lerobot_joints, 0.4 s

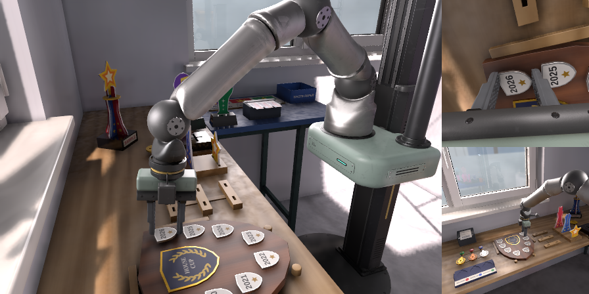R joints -30 55 -16 73 18 48 110, 662 239 37, 11 5 -99, -98 18 -10, 44. Torso joints 436. Camera 717 773 444, -28 -87 -40, -95 31 -1
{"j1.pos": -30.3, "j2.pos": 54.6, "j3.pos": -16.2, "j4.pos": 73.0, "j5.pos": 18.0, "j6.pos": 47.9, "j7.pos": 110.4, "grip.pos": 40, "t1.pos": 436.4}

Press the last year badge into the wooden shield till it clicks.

{"j1.pos": -30.3, "j2.pos": 54.5, "j3.pos": -16.2, "j4.pos": 73.0, "j5.pos": 18.0, "j6.pos": 47.9, "j7.pos": 110.4, "grip.pos": 53, "t1.pos": 436.4}
